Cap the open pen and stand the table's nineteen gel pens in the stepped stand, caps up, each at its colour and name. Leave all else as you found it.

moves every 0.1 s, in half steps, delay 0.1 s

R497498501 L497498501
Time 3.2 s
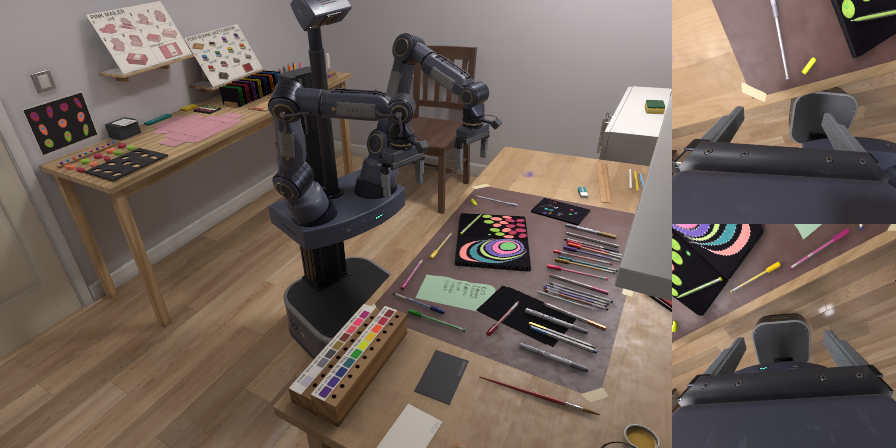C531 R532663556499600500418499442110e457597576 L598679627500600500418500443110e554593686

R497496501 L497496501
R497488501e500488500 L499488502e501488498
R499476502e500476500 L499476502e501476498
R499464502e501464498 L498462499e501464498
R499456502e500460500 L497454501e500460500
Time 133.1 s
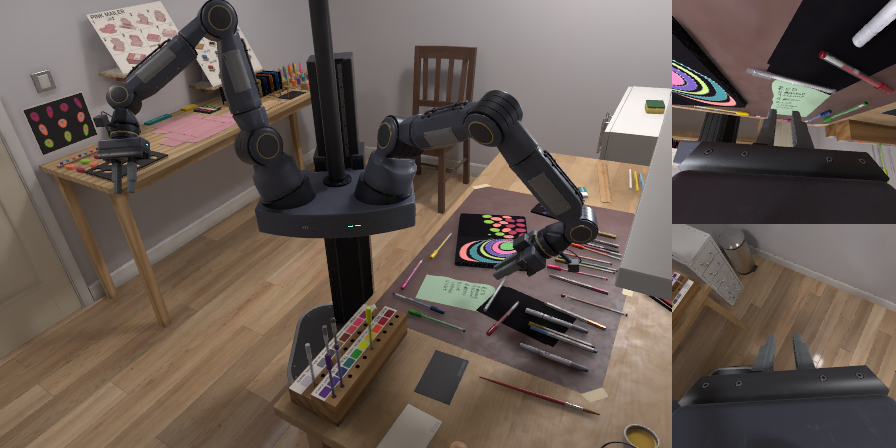C531 R358625511497580440400500505024e418543584 L582694493434571526463500407020e573593494

L491498491500540500500
L490498493500540500500
L493498492498540499500
L493498492498540499500e463504481
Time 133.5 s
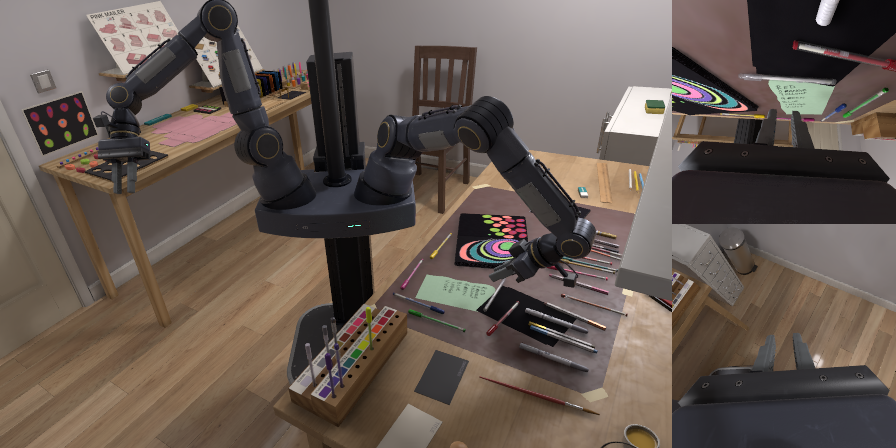C531 R358625511497580440400500505024e418543584 L580694491446570546435500424020e567594490

L491498491500540500500e460506482
L491498491500540500500e464506483
L493498492500538500500e464504486
L494498490500540500500
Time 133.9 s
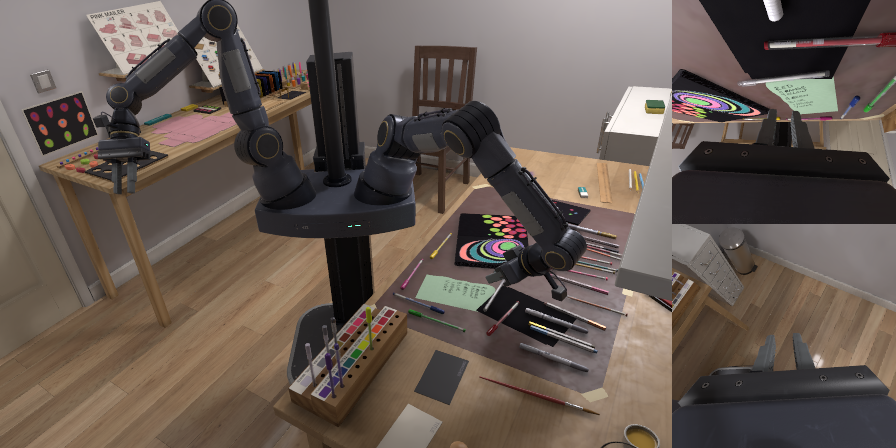C531 R358625511498580440400500505024e418543584 L578694489462571559416500446020e559595487

L494498490500540500500
L492500489500540500500
L494500490500538500500
L494500490500540500500
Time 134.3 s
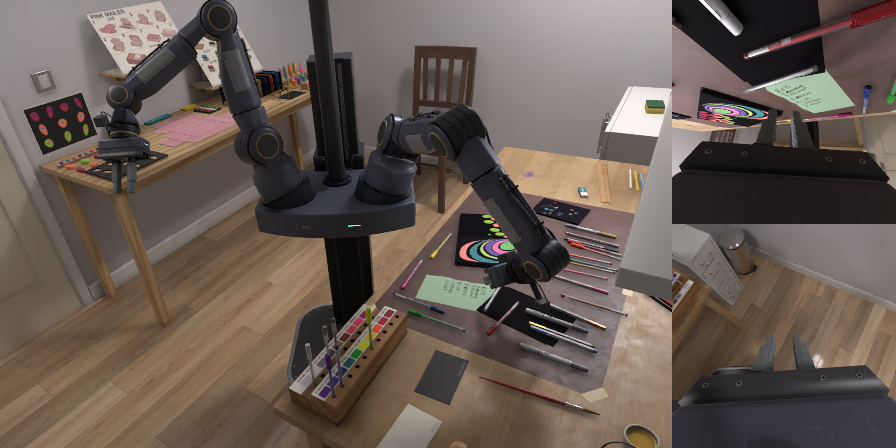C531 R358625511497580440400500505024e418542584 L577694486480570568404500472020e551595484

L492500489500540500500
L492502489500538500500
L492502489500540500500
L494502490500540500500
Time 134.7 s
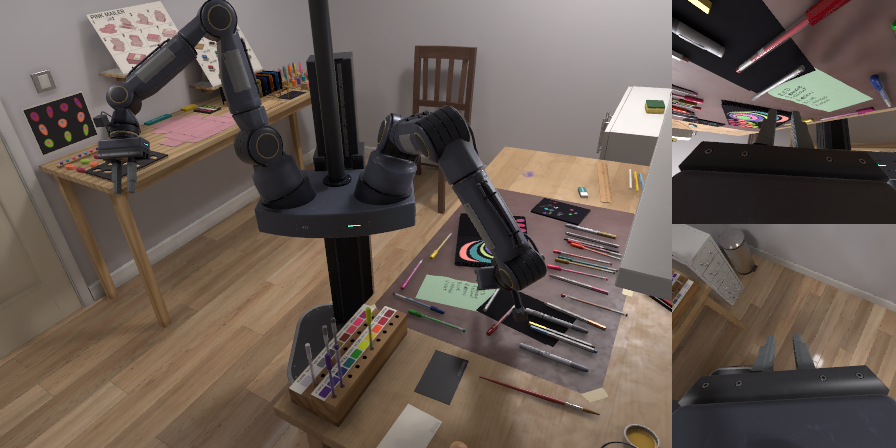C531 R358625511497580440400500505024e418543584 L576694484498570571400500497020e543594483

L494504490498540499500
L494504490498538499500
L494504490500540500500
L495504488500540500500
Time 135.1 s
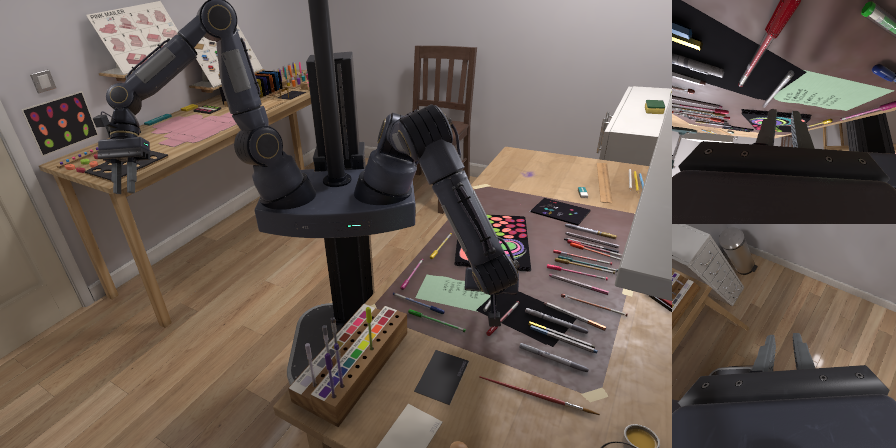C531 R358625511497580440400500505024e418543584 L574695481520571568404500529020e535593483

L494504490500538500500e458496503
L494504490500532500500e461500502
L493508487500524500500
L491510486500514500500
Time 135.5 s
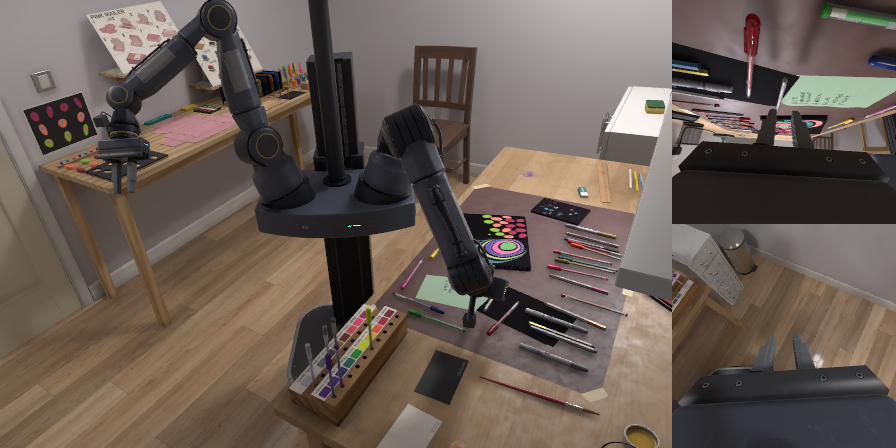C531 R358625511497580440400500505024e418543584 L573696478538571560416500554020e527592484

L491508491
hold
hold
hold
